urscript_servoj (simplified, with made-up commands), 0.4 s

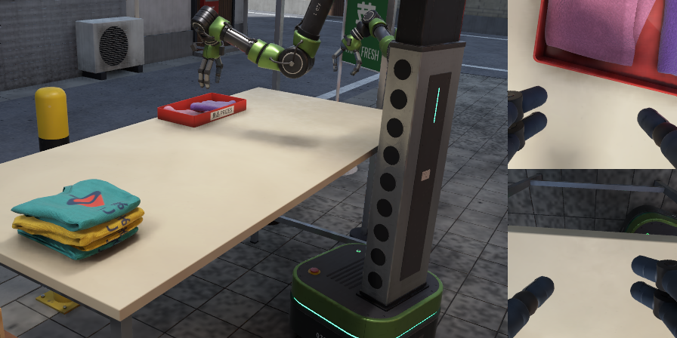R joints 31 6 104 44 -90 138, 492 -345 136, -3 27 -96, -92 -39 -8, 62, tips 0 -40 145, 12 39 147, -12 38 147. L joints 29 12 102 44 -108 101, 515 370 158, 6 1 -100, 41 -91 2, 73, tips 0 46 146, 12 -44 147, -12 -44 147. Torso joints 693. Base. Camera -1133 1636 603, 69 -63 -35, -66 -75 4
right: servoj([0.5452, 0.1012, 1.8130, 0.7594, -1.5658, 2.4167])
right: rq_move(130)
right: set_thumb([0.000, -0.040, 0.145])
right: set_index([0.012, 0.039, 0.147])
right: set_middle([-0.012, 0.038, 0.147])
left: servoj([0.4985, 0.2125, 1.7757, 0.7652, -1.8853, 1.7664])
left: rq_move(108)
left: set_thumb([0.000, 0.046, 0.146])
left: set_index([0.012, -0.044, 0.147])
left: set_middle([-0.012, -0.044, 0.147])
set_torso([0.693])
set_base([0.000, 0.000, 0.0000])

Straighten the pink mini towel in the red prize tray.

right: servoj([0.5448, 0.1018, 1.8119, 0.7592, -1.5652, 2.4167])
right: set_thumb([0.000, -0.040, 0.146])
right: set_index([0.012, 0.040, 0.147])
right: set_middle([-0.012, 0.039, 0.147])
left: servoj([0.5356, 0.0131, 2.0578, 0.7781, -1.8868, 1.8535])
left: rq_move(79)
left: set_thumb([0.000, 0.053, 0.146])
left: set_index([0.012, -0.051, 0.147])
left: set_middle([-0.012, -0.052, 0.147])
set_base([0.000, 0.000, 0.0002])
